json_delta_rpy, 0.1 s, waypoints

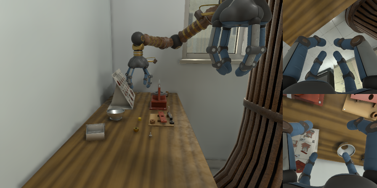R 615 -285 192, -2 0 -100, 65 76 -1, 122, tips 0 -71 179, 70 0 178, 0 71 179, -70 0 178. L 413 417 368, 0 0 -100, 0 -100 0, 36, tips 0 28 179, 27 0 179, 0 -27 179, -27 0 179. Base. Camera 703 892 420, -9 -97 -24, -100 9 0

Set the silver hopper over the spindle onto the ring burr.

{"right": {"position": {"x": 60.1, "y": 44.9, "z": -25.8}, "rotation": {"roll": 0.1, "pitch": -0.8, "yaw": 0.8}, "thumb": {"thumb_x": 0.0, "thumb_y": 0.2, "thumb_z": 0.0}, "index": {"index_x": 0.3, "index_y": 0.0, "index_z": 0.0}, "middle": {"middle_x": 0.0, "middle_y": 0.4, "middle_z": 0.0}, "ring": {"ring_x": 0.0, "ring_y": 0.0, "ring_z": -0.1}}, "left": {"position": {"x": 0.3, "y": -0.1, "z": -0.2}, "thumb": {"thumb_x": 0.0, "thumb_y": -0.6, "thumb_z": 0.4}, "index": {"index_x": 0.0, "index_y": 0.0, "index_z": 0.6}, "middle": {"middle_x": 0.0, "middle_y": 0.1, "middle_z": 0.6}, "ring": {"ring_x": 0.0, "ring_y": 0.0, "ring_z": 0.6}}, "base": {"forward": 0.0, "left": -0.5, "turn_left": 0.0}}
